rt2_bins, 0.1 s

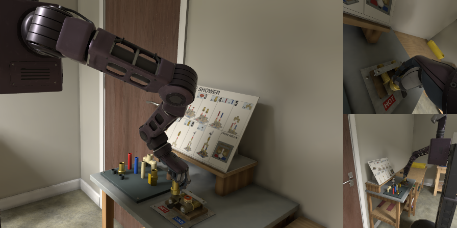R 443 -194 68, 1 -1 -100, 51 -86 1, 4, tips 23 36 101, 20 51 105, 6 54 105, -9 36 49, -18 34 45. Base. Camera -124 -841 513, 61 76 -23, 79 -62 6

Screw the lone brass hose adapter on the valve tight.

0 127 128 134 128 128 128 123 125 125 128 128 128 128 128 128 128 128 128 128 128 127 129 128 128 128
